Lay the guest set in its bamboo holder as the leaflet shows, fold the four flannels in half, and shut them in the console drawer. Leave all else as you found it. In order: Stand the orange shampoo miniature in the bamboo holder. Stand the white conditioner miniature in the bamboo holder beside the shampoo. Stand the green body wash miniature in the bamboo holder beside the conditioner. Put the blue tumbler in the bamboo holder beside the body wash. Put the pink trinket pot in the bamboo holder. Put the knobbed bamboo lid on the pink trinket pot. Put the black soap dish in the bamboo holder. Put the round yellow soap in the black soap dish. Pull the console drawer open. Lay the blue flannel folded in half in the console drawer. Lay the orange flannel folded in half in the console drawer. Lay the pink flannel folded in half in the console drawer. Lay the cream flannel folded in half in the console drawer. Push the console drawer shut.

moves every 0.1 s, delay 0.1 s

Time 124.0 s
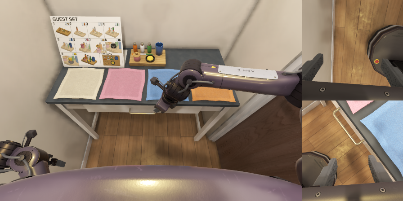C557 R509646336474593527550490586059e598563300 L393664271500600500600500501110e455619210 E500557

R473501503514479500500e496522496
R474501503515479499500e495523495
R476500502515480498500e495521495
R478499502516481497500e495520494
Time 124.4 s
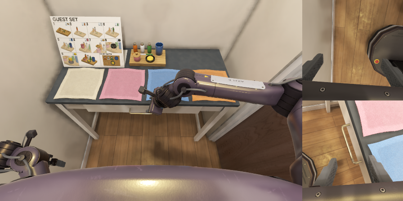C557 R497647338465586536520469593059e596572299 L393664271500600500600500501110e455619211 E500557

R480498503517482495500e494522493
R482498503516483494500e494522492
R484498503516484493500e494522491
R488499503516485491500e494522489
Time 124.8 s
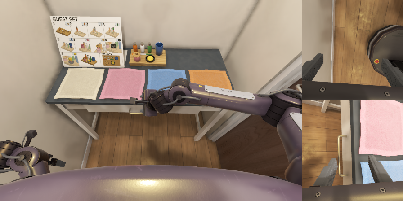C557 R489646340460579546493447584059e593582296 L393664271500600500600500501110e455619210 E500557

R491499502515487490500e494522488
R493497503514489489500e493522488
R496496505513491489500e492522487
R498492508512495489500e492522485
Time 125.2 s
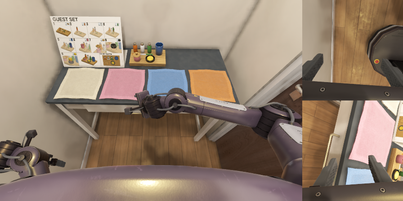C557 R485645341463574556469433567059e591591291 L393664271500600500600500501110e455619211 E500557

R501487512510500490500e489523483
R508482517508505492500e488525481
R518480520505511494500e487526478
R529483518500515495500e485525476
